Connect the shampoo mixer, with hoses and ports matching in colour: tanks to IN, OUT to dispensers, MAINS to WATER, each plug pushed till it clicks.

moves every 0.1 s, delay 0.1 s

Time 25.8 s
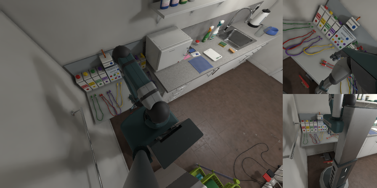C563 R479720337499600500444500583096t515488623i521606624m504606625e475589350 E467563

hold
Rm500498500
Ri498500500m500481499
Ri496500500m500456485
Ri495500500m501444462
Rm502457456
Ri498500500m502481468
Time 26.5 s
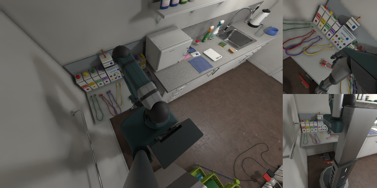C563 R479720337500600500444500583076t515488623i517605624m505554601e475589350 E467563

hold
Rm501499493
Rt500501500i499499500m500500495
R502497506500502500500t500511501i499489501
R504493514500505500500t500514501
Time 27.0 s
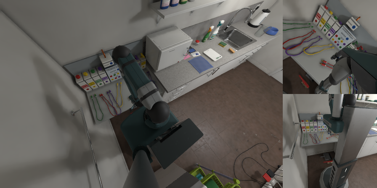C563 R479719337500600500444500583070t515489623i515604624m506544575e475589350 E467563

R509487525499508500500t500515501i500485501
R514481535499511499500t500513500i500487500
R520478541499513499500t500513500i500487500
R523478541500514500500t500513500i500489500
R526479540500514500500t500512500i500488500
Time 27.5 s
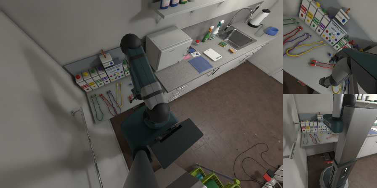C563 R486711353500600498460501592037t515510624i515582625m506544575e489575351 E467563

R529479539499513499500t500510500i500489500
R532479537499513499500t500508500i500495500
R534480534500513500500t500502500i500496500
R536480533500512500500t500502500
R538480532499512499500t500503499i500494499m500500499
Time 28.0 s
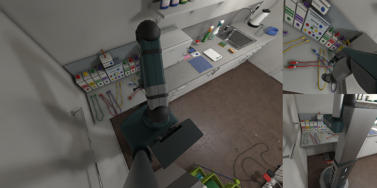C563 R500701372499600497483502598020t515522624i515571625m506544574e507560348 E467563

R540481529499512499500t501515496i502484496m500500497
R541482527499512500500t500505499i500494499m500500499
R543482524500512500500t501511498i502490498m500500498
R544482522500511500500t499493502i499509502m500500502
R546482520500511499500i499509502
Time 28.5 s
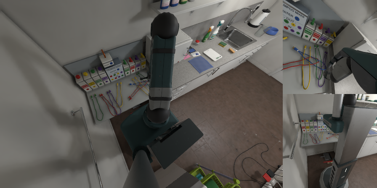C563 R520691386499600496504504600003t516533622i517559623m506544572e522552341 E467563

R547482518499511500500
R548482516499511500500
R548483514499511500500
R543485510500509500500
R533489506500507500500
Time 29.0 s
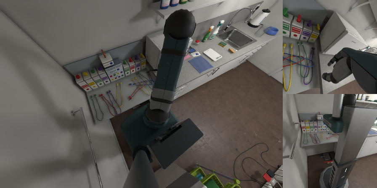C563 R543682395498600495524506597016t515525624i515569626m506544574e532547335 E467563

R520494503500504500500
R509497501
hold
hold
hold
hold
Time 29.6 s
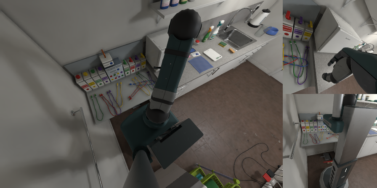C563 R550679396498600495529506596017t515524624i515569626m506544574e536546333 E467563

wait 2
Re499502496
Re498504493
Re497505490
Re497506488
Re497506488
Re497506488
Re497506488
Re497506488
Re497506488
Re497506488
Re497506488
Re497506488
Re497506488
Re497506488
Re497506488
R500499500e498503493
Re497506488
R500500500500500500500e497505491
hold
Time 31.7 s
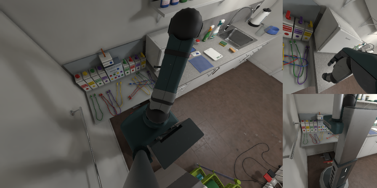C563 R550677396498600495529506596017t515524624i515569626m506544574e536545331 E467563

hold
R500500500 E502499
E519489
E547472
E575455
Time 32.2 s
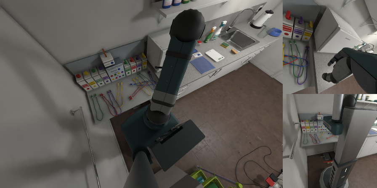C562 R556676394498600495532505595017t515524624i515569626m506544574e538544329 E469562

E587448
E575455
E548472
hold
hold
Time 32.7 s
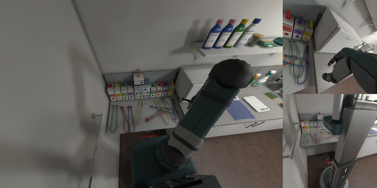C550 R609680362496600496563505577017t515524624i515569626m506544574e570548307 E489550

hold
hold
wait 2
B503500500
B514500500
B529500500
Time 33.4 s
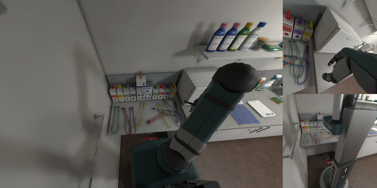C549 R611680361496600497564505576017t515524624i515569626m506544574e571548307 E490549

B541500500
B543500500
B534500500
B517500500
hold
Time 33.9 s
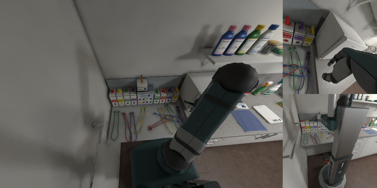C550 R611680360496600496564506576017t515524624i515569626m506544574e572548303 E490549

hold
hold
hold
hold
hold
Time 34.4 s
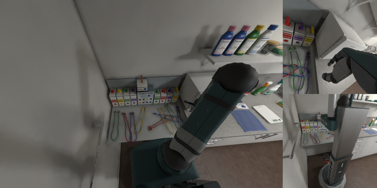C550 R611680360496600496564506576017t515524624i515569626m506544574e571548305 E490549

hold
hold
hold
hold
R500501499
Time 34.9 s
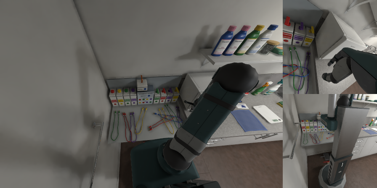C550 R611680360496600496564506576017t515524624i515569626m506544574e571548305 E490549

R500504500e500504500
R500509500e500509500
R500514500e499514499
R500518500e499519499
R500523500e500523500
